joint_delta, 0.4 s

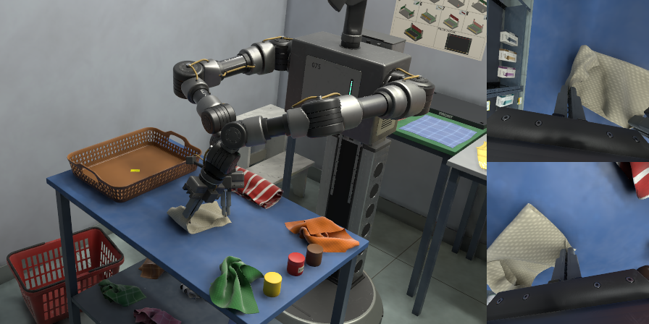R joints 83 18 -98 96 -60 -15 117, 550 -40 30, 21 29 -93, -74 68 5, 2. L joints 93 -7 -117 58 -44 4 64, 675 -74 60, 33 -29 -90, -93 8 -37, 4. Torso joints 701. Base. Camera 1591 918 947, -67 -58 -47, -68 73 7

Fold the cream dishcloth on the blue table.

R492495498496505493497501 L500500500500500500500496 B500500500
